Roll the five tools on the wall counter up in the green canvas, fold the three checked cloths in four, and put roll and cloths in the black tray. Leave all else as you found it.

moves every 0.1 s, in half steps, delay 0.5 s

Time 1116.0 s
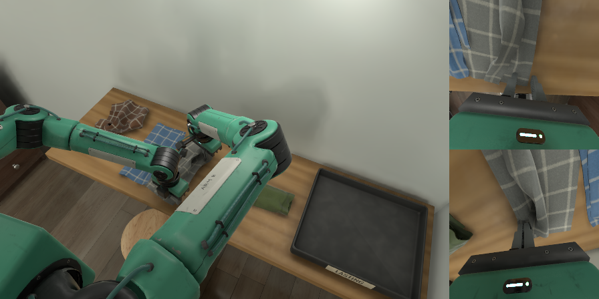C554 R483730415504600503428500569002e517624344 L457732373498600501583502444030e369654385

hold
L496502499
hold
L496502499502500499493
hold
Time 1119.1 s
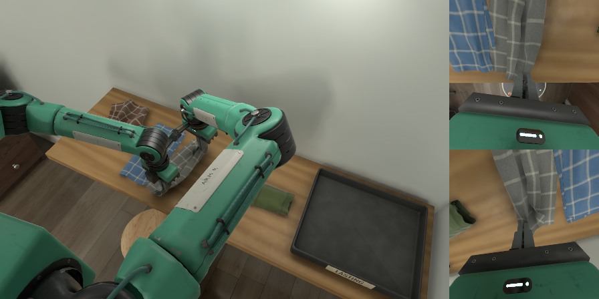C554 R478716418503600504421500561002e518616344 L451717377500600499581500442007e361647391

R472474516 L469478519
R476480515 L472482518
R482486510 L479486514
R486490507 L486490509
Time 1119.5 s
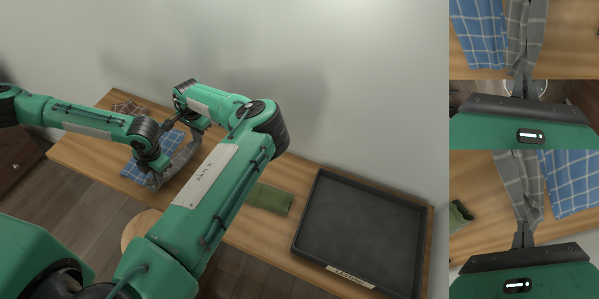C554 R473709421503600504421500561002e515613347 L446711381500600499581499442007e355643393

L492496503
hold
hold
hold
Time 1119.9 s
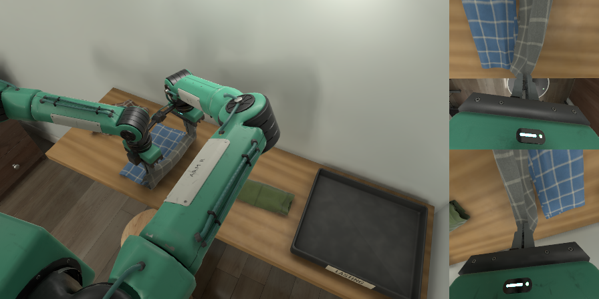C554 R468705425503600504421501561002e511611349 L440706386500600499581499442007e348640395

R499496498
hold
R499496498
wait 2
R491500505 L489502506
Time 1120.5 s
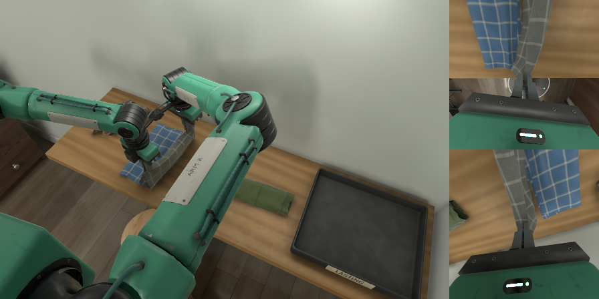C554 R467704426503600504421500561002e509611350 L438706387500600499581500442007e346639395

R481504511 L479508514
R472510516 L471514519
R470512517 L472516516e477500500
R481512511 L482516510e485500499
R498508501 L498512501
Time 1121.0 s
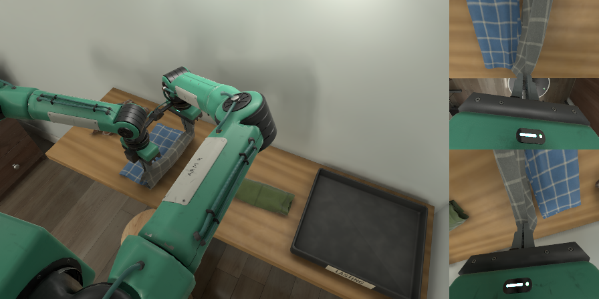C554 R466704426503600504421500561002e508611350 L438706387500600499581500442007e346639395

R516506486 L512510487
R527506476 L526506478
R536504470 L535506473
R540504469 L537506472502500499500
